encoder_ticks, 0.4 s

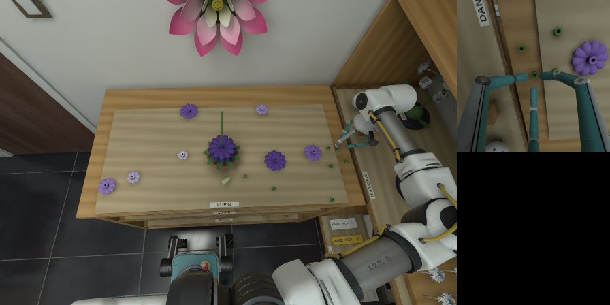R joints 117 75 -120 80 97 -80 -50, 546 -652 805, 0 0 -100, 60 80 0, 26, tips 0 -19 200, 17 10 199, -17 10 199. Torso joints 243. Base. Camera 175 -148 1587, 40 -3 -91, -4 -100 2
3384,2899,686,2954,3148,1136,1481,26,0,-19,200,17,10,199,-17,10,199,243,0,0,2048

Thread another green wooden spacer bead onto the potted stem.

3380,2894,669,2951,3154,1154,1260,26,0,-20,200,16,10,200,-17,10,200,243,0,0,2048
